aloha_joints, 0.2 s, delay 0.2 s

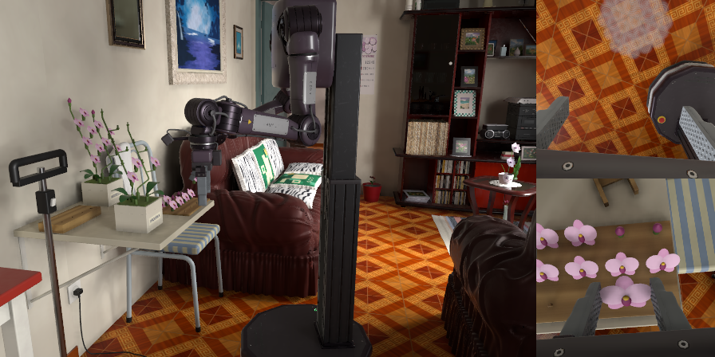R joints -12 36 -21 95 -6 -48 58, 450 -308 129, 48 -14 -87, -28 -96 0, 47. L joints -5 -3 37 110 3 -104 -40, 342 438 253, 0 0 -100, 0 -100 0, 110. Torso joints 912. Base. Camera 246 1493 542, -6 -97 -23, -100 6 0
[-0.084, -0.049, 0.649, 1.918, 0.051, -1.822, -0.700, 1.00, -0.212, 0.633, -0.365, 1.666, -0.110, -0.846, 1.013, 0.42, 0.912, 0.000, 0.000, 0.000]

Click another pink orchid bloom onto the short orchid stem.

[-0.084, -0.049, 0.649, 1.918, 0.051, -1.822, -0.701, 1.00, -0.080, 0.539, -0.419, 1.792, -0.120, -1.111, 0.993, 0.36, 0.912, 0.000, 0.000, 0.000]
